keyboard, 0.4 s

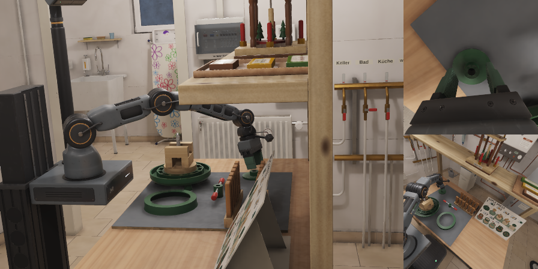R 177 593 2005, 20 97 -14, -51 -1 -86, 58. Base. Camera 657, -1 22 97, 100 6 0

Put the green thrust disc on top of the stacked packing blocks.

> f3
